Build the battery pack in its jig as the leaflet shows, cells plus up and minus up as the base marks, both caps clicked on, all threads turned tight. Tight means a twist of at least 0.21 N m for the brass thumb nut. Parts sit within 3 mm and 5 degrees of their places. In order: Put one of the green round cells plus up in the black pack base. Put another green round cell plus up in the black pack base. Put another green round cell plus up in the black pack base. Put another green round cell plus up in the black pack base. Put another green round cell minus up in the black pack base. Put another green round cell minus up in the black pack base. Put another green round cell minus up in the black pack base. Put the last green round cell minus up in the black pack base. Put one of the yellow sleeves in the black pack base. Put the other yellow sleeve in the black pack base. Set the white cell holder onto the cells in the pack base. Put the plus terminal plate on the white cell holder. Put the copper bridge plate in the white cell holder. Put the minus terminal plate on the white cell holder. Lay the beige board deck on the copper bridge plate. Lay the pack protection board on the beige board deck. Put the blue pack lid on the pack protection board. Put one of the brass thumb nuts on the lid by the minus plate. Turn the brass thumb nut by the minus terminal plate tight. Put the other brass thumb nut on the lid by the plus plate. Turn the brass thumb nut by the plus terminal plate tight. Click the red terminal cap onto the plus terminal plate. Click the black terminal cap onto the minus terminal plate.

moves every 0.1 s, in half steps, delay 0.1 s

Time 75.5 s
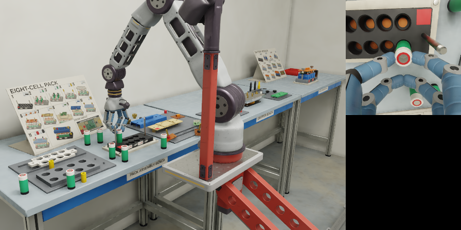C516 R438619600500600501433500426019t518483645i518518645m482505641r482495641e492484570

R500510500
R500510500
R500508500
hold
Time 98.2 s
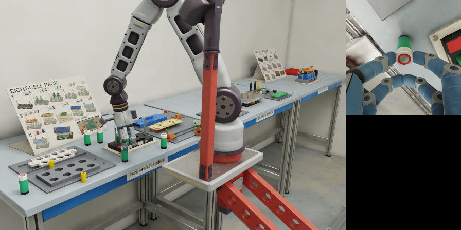C516 R457621561517599505468501595019t518484647i518519647m482505642r482495642e494479550

R500456503t500527486i500460478m500476485r500524485
R503434517501504501500i500461479m500477486r500523486
R507424535501510501500t500526487i500462480m500478487r500522487
R513430566500518500500
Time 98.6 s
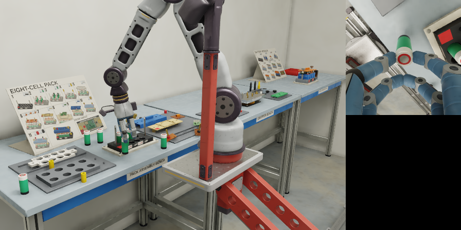C516 R457611564516599505470500595019t518484647i518519647m482505642r482495642e501475549

R515446592500524500500t500525487i500463481m500479487r500521487
R520462610500528500500
R521472612500528500500
R520486605500526500500
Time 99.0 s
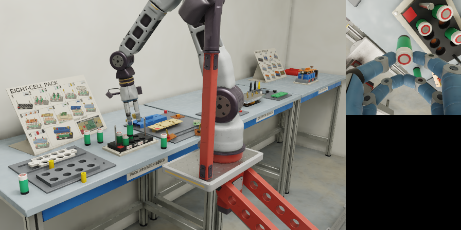C516 R461601583516599501487501599019t518484646i518519647m482505642r482495642e511472554

R518502589501522499500
R513532566501516499500
R508556542503510500500
R504560521
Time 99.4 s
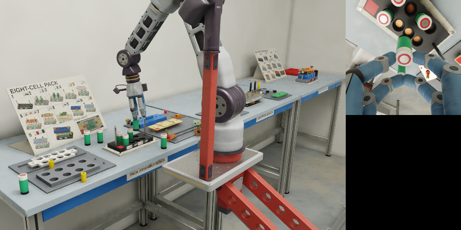C516 R465604599516599499502501600019t518484646i518519647m482505642r482495642e510474563

R501548507
R499526501500500500500
R500508500
hold
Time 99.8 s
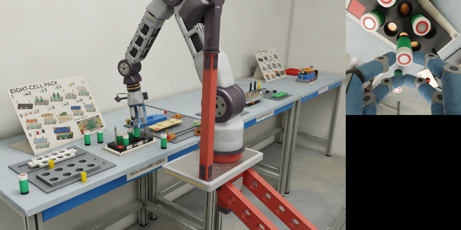C516 R465612601516599499503500600019t518484646i518519647m482505642r482495642e504477568

hold
R500502500
R499506499
R499510499
R500510497
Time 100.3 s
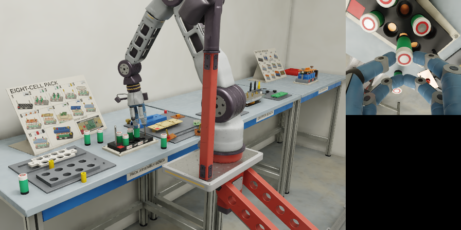C516 R465613601516599499503500600019t518484646i518519647m482505642r482495642e504478568

R501510499
R500510500
R500512500
R500512500
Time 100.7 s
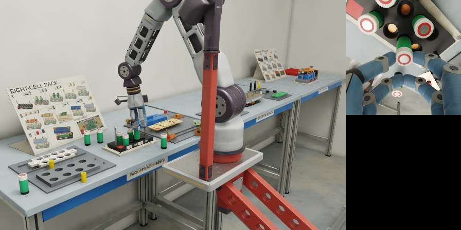C516 R465615601516599499503500600019t518484646i518519647m482505642r482495642e503479569

R500512500
R500512500
R500510500
R500510500
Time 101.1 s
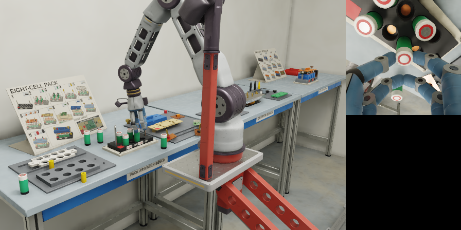C516 R465618601516599499503500600019t518484646i518519647m482505642r482495642e501480570

R500510500
R500512500
R500510500
R500506500
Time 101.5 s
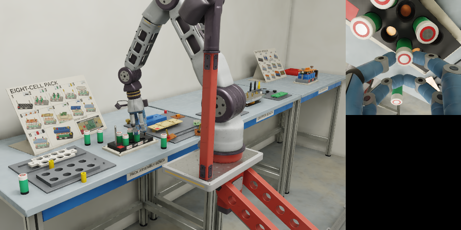C516 R465620601516599499503500600019t518484646i518519647m482505642r482495642e500481571

hold
R500502500501500499500
hold
hold
R500504500t500519492i500472489m500484492r500516492
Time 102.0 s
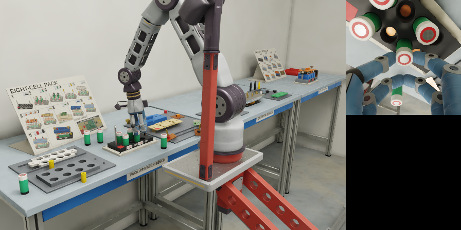C516 R465620601517599500503500600019t518484646i518519647m482505642r482495642e499481571

Rt500506498i500491498m500495498r500505498
Rt500499500i500500501m500501500r500499500
R500502500i500501500
Rt500499499
Ri500500499m500500499r500500499
Rt500497500i500502499m500502500r500498500
Rt500495500i500505499m500510501r500491501
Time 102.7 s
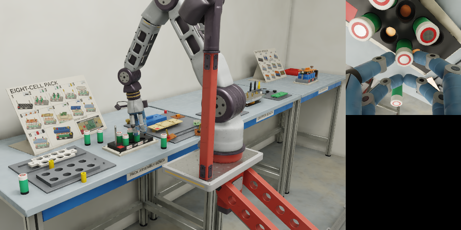C516 R465621601517599500503500600024t518481646i518522647m482507643r482493643e499481571

Rt500495500m500512503r500488503
Rt500498500i500502500m500511503r500489503
R500496500i500499500m500508502r500492502
R500480500i500497500m500504501r500495501
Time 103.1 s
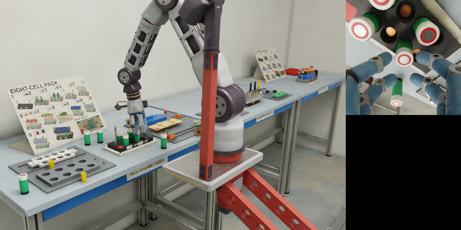C516 R465621601517599500503500600033t518477646i518526646m482519645r482481645e499481571

R496460501499500501500i500497500m500503501r500497501
R480452503494494508500
R463456503490490516500
R442474504484482527500
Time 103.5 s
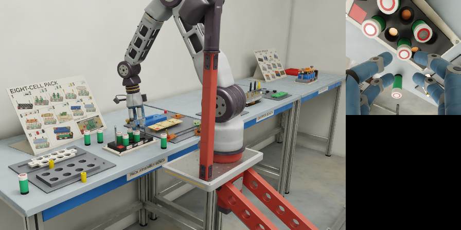C516 R462613601513599498500502600029t518477646i518523646m482522646r482478646e503478569

R425490507480478534500t500498500i500502500m500503500r500497500
R417502510480474540500t500496500i500504500m500505500r500495500
R414504510483474542500r500496500
R412504508484476544500
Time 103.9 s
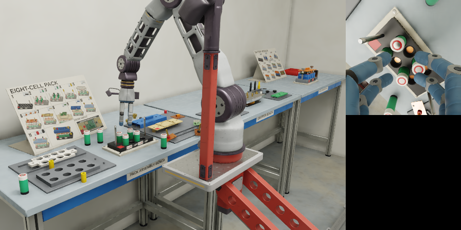C516 R446610602490598486482512598034t518475646i518525646m482525646r482475646e503479572

R411506510484476544500
R412506508486476545500
R412506508489476548500
R414504507491478548500
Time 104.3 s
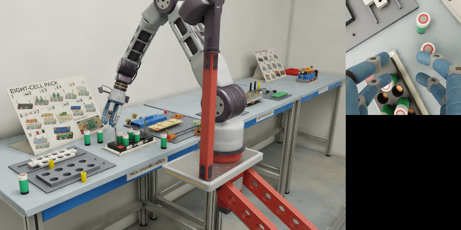C516 R427611604465589472461513591037t518474646i518527646m482527646r482473646e498485579

R417508507493480547500
R431512507494484540500
R448520507496490530500
R469530503497494520500
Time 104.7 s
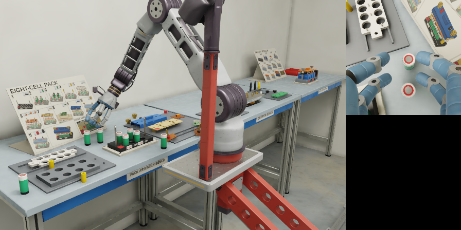C516 R411612605445575463447503585037t518474646i518527646m482527646r482473646e492493587

R486538500
R496526501
hold
R500500500
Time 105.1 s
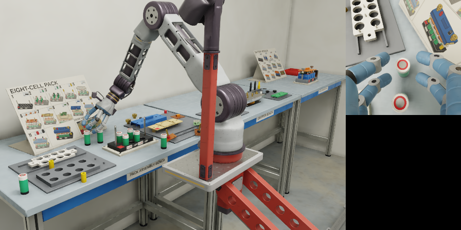C516 R408618605441571461445501584037t518474646i518527646m482527646r482473646e487499592

hold
R500502500
R501516499
R504530499501500501500
R506546500
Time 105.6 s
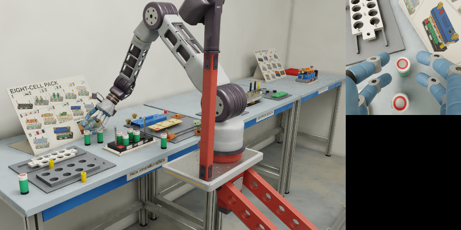C516 R408620605441571461445500584037t518474646i518527646m482527646r482473646e487499592

R506552500
R503546500
R501530499t500501500i500499500m500499500r500501500
R500516500t500505500i500495500m500495500r500505500
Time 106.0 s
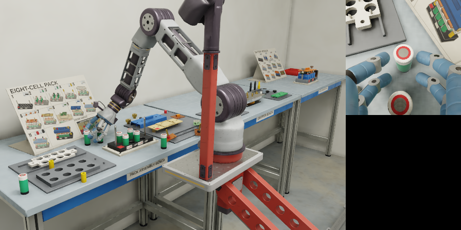C516 R409629605441571461445500584037t518474646i518527646m482527646r482473646e484505595

Rt500508500i500492500m500492500r500508500
R500502500t500510500i500489500m500489500r500511500
R500502500t500510500i500489500m500489500r500511500
Rt500506497i500489496m500490496r500510496
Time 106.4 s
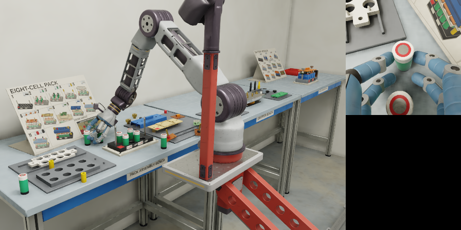C516 R409631605441571462445500584023t518481647i518520647m482519647r482482647e483506596

Rt500516492i500474488m500478489r500522489
Rt500526485i500462476m500468479r500532479
Rt500527486i500463478m500474483r500526483
R500496500t500529485i500461477m500475485r500525485
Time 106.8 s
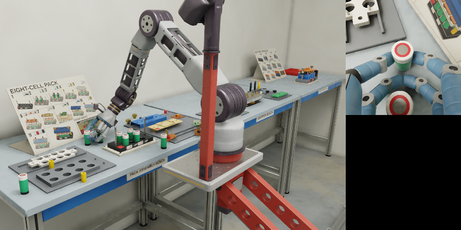C516 R409631605441571462445500584019t519482646i518517646m482505641r482495641e483506596

R500476500m500476486
R500450500
R500418500
R501400501496502496500
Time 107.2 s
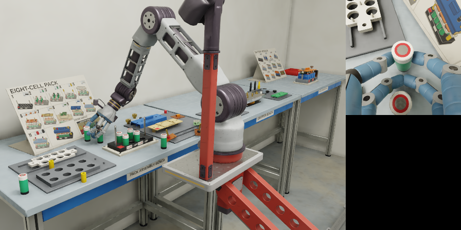C516 R409624605441571462445500584019t519483646i518517646m482505641r482495641e485503595

R508408509486510486500
R517434517475520474500
R525466526460534457500
R532490533452546443500
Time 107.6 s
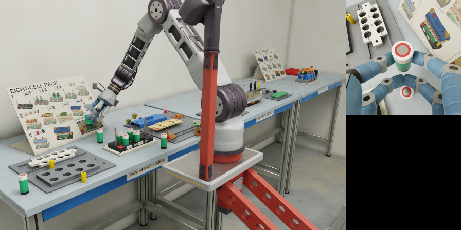C516 R411607607446573458455517588019t519483646i518517646m482505641r482496641e492494589

R535510538449554435500
R538514538451556431500
R538518538453558425500
R538516538459558422500
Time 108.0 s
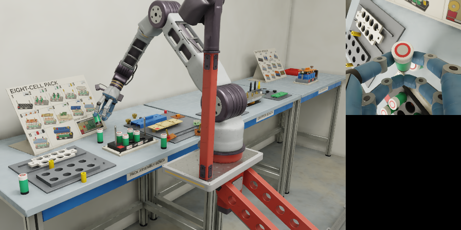C516 R419609615463577448507558581019t519483646i518518646m482505641r482496641e492498595

R538516538463560421500
R538518538468560419500
R540520537470558416500
R540520537475556415500
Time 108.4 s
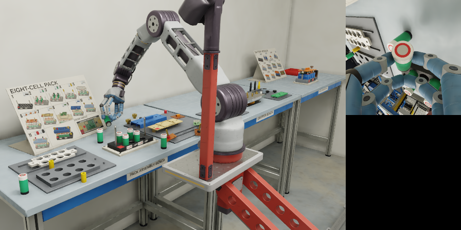C516 R428613622484577439569553549019t519483646i518518646m482505641r482496641e489507603

R535522535480552421500
R530530530486544429500
R521552521492532446500
R516572513496520465500
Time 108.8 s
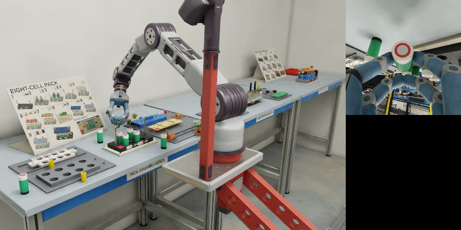C516 R436618629501572431598511513019t519483646i518518646m482505641r482496641e486519611

R508568506497510483500
R503550503
R500526500
hold
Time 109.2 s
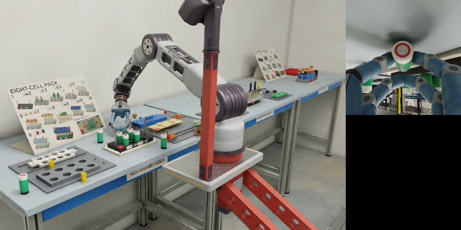C516 R438631630505570429600500507019t519483646i518517646m482505641r482496641e483530616

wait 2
R500500500t500523489i500468483m500480488r500520488
R500502500t500509496i500487495m500492496r500508496
Rt500499500i500500501m500500501r500500501
R500500500i500501500m500501500r500499500
hold
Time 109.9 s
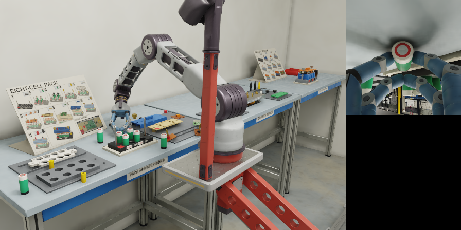C516 R438631630505570429600500507022t519481646i518519646m482507642r482494642e483531616

R500500500t500500499i500500499m500500499r500500499
Rt500498500i500501500m500502500r500498500
Rt500493500i500506500m500509502r500491502
Rt500492501i500507500m500513503r500486503
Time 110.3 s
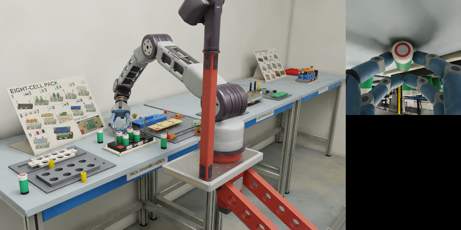C516 R438631630505570429600500507025t519479646i518521646m482508642r482492642e483531616

Rt500495500i500505500m500514503r500486503
R499500499503500500500t500499501i500501501m500510503r500489503
R500500489511500500500t500502500m500506502
R503500477523500500500i500499500m500503501r500496501
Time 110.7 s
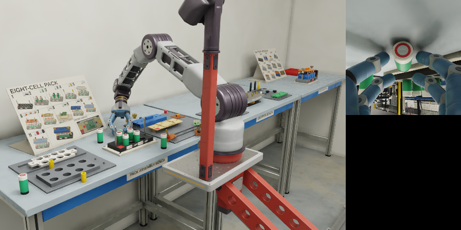C516 R437631630504572430600500507037t519473646i518526647m482523646r482478646e483530616

R503500466535500501500t500501500m500502500
R502504459541498504500
R501502465537498503500m500501500
R501502473527500501500t500501500i500498500m500499500r500501500
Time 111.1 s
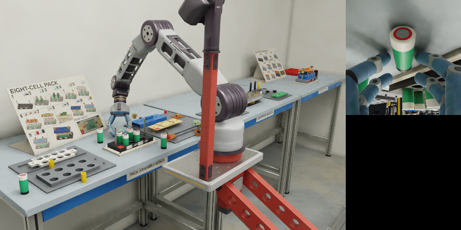C516 R438632623504586449600500507034t519475646i518525646m482525646r482475646e483516606

R500500486516500501500t500505500i500495500m500495500r500505500
R500500494t500508500i500492500m500492500r500508500
Rt500510500m500490500r500510500
Rt500503499i500495499m500495499r500505499
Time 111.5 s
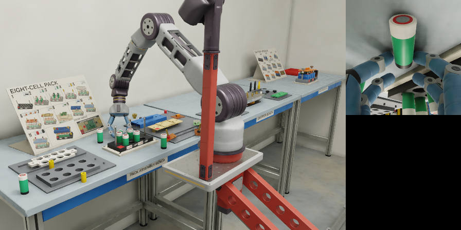C516 R438633621503591458600500507024t519480647i518520647m482520646r482480646e484509600

Rt500502499i500495498r500503499
R500498500i500494498
R500482506t500505499i500492498m500497499r500503499
R499464513t500506499
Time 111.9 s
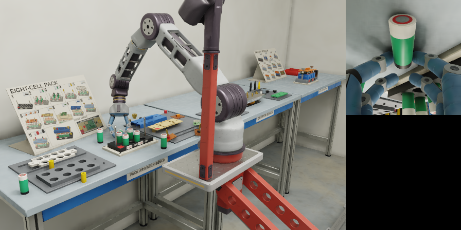C516 R438632621503591458600500507022t519481647i518519646m482516645r482484646e484509600

R499452521
R497452525
R497458528
R496468527
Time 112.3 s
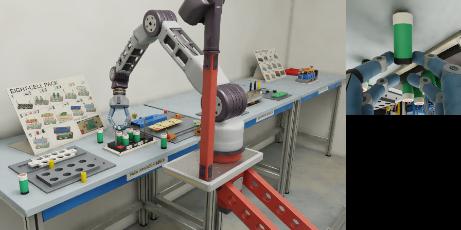C516 R437623625503591458600500507022t519481647i518519647m482513645r482487645e486506600

R499482518
hold
hold
hold
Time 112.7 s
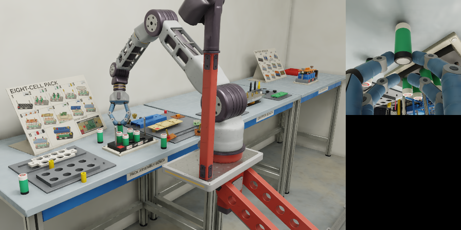C516 R437620628503591458600500507022t519481647i518519647m482513645r482487645e487506601

R501482496500502500500t500510496i500485495m500492497r500508497
R504464487500508500500t500518492i500474489m500481492r500519491
R514450472500522503500t500525488i500465482m500474486r500527486
R523450455499534504500t500524489i500466483m500480489r500520489
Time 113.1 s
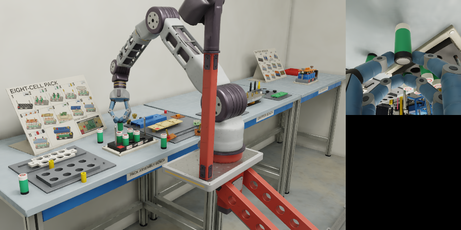C516 R438615627501591458600500503020t519482646i518518647m482506642r482494642e489503599

R531444441496544507500i500467484m500482491r500518491
R533442436493548507500t500522490i500469485m500484492r500516492
R534438435490548507500t500521491i500470486m500485492r500515492
R533440434489548506500t500520491i500471486m500486492r500514492
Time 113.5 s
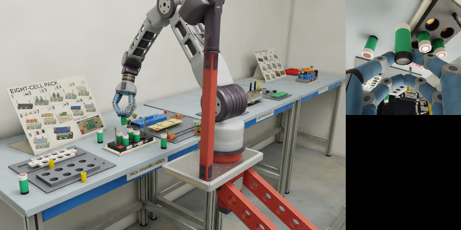C516 R443603614483589457596505472019t519483646i518518647m482505642r482495642e501489589

R534442435486546506500t500519492i500472487m500487493r500513493
R533444436484546507500i500472488
R528458443483540506500i500473488m500488494r500513494
R526476449484534504500r500512494
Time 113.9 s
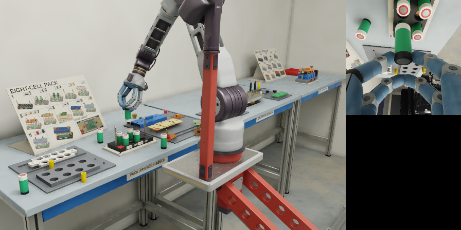C516 R450592601464583458581505441019t519483646i518518647m482505642r482495642e515476576

R520514463487524504500
R516546473490518504500
R507578487493510501500t500518492i500474488
R504588493m500489494r500511494
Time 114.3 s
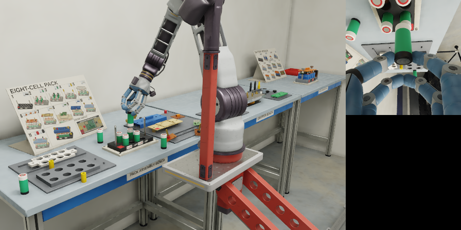C516 R453596594455578458569501428019t519483646i518518647m482506642r482495642e519474572

R501576499t500518493i500474489
R503552497500500500500
R501526499
hold
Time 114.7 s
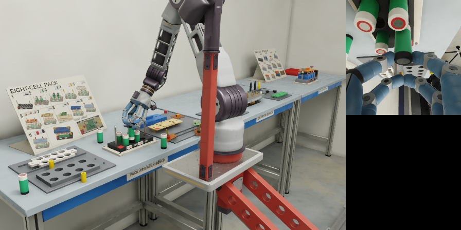C516 R453610593454578457569501428020t519483647i518518647m482506642r482495642e512480582

hold
R499500501t499517493i500475489m500490495r500510495
R499504501501500499500
R497508503t500516493i500476490
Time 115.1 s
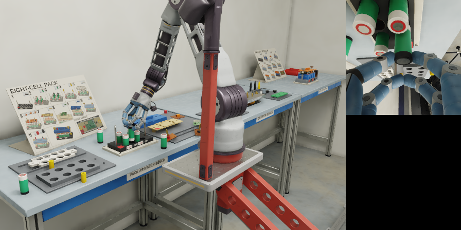C516 R453611593454578457569501428020t518482647i518518647m482506642r482495642e511480583

R497510503503500497500
R497510503
R499510501
R501512501
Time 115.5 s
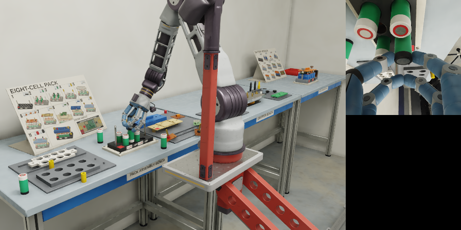C516 R453613594456579458569501428020t519482647i518518647m482506642r482495642e510481583

R500512500
R500512500
R500512500
R503512500
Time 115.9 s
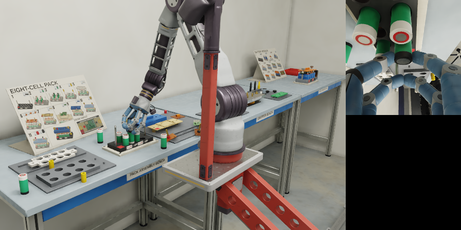C516 R453616594456579458569501428020t519482647i518518647m482506642r482495642e509482585

R500512500
R500512500
R500510500
R500508500
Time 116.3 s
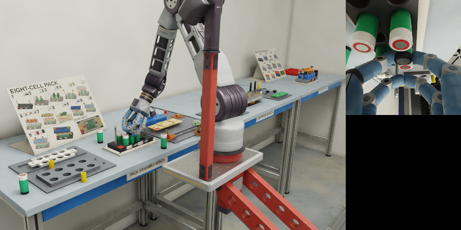C516 R453618594456579458569501428020t519482647i518518647m482506642r482495642e507484587

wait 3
R500502500t500513495i500480492m500492496r500508496
Rt500505499i500492498m500497499r500503499
Rt500499500i500500501m500501500r500499500
Ri500501500
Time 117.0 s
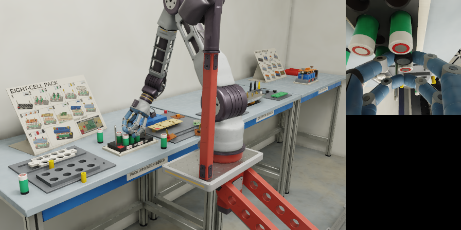C516 R453619594456579459569501428021t519482647i518519647m482506643r482494643e507485588

hold
Rt500499500i500501499m500501500r500499500
Rt500498500i500502500m500502500r500498500
Rt500495499i500504499m500508501r500492501
Rm500511503r500489503
Rt500498500i500501500m500511503r500489503
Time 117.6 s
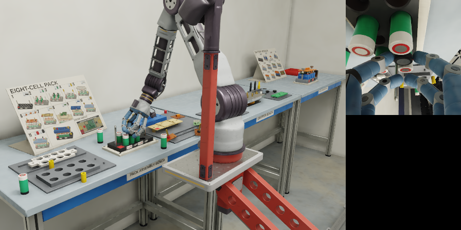C516 R453619594456579458569501428027t519479647i518522647m482510643r482491643e507485588

R500496500t500501500m500508502r500492502
R500478500501500501500m500505501r500495501
R499458501503496503500i500499500r500497501
R493450504510484510500r500498501
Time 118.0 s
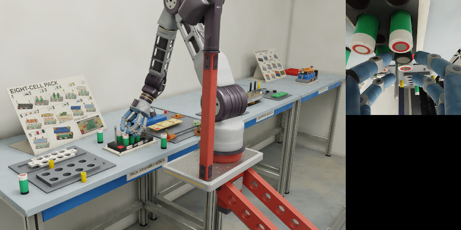C516 R453618594455579459569501428030t519477646i518523647m482521646r482480646e508484587

R483458508518468518500
R475474514531448531500
R466492520540432543500t500498501i500502500m500503501r500497500
R463502523545424548500t500496501i500504500m500505501r500495500
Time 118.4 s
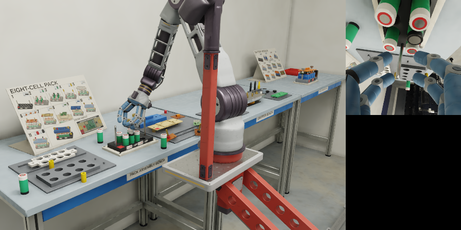C516 R450609595454579459582519446029t519477646i518523647m482522646r482478647e511480582

R460504523548422548500t500496500
R462504521551422548500m500503500
R462504521551422548500
R463504523551424548500
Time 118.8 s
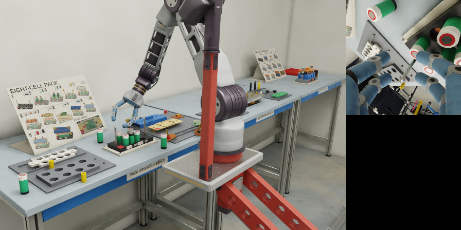C516 R442609600451577460582557507037t519473647i518526647m482526647r482473647e507483585

R462502524552424550500
R460504523554424548500
R462504521556424548500
R462504521556426548500
